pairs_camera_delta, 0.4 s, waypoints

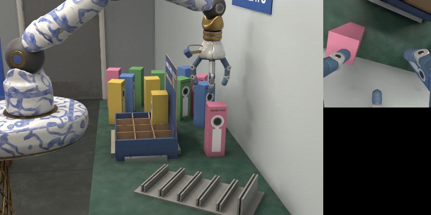R 162 -79 1376, 0 93 38, 7 -38 92, 92, tips 0 -54 146, 47 27 147, -46 26 147. Base. Camera 569, 0 -95 -31

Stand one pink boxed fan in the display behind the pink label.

position x=+13 y=+41 z=-61 rotation rx=+1.5 ry=-8.4 rz=-2.7 grip=+1 thumb thumb_x=+0 thumb_y=+0 thumb_z=+0 index index_x=+0 index_y=+0 index_z=+0 middle middle_x=+0 middle_y=+0 middle_z=+0 | base forward=+0 left=+0 turn_left=+0.0
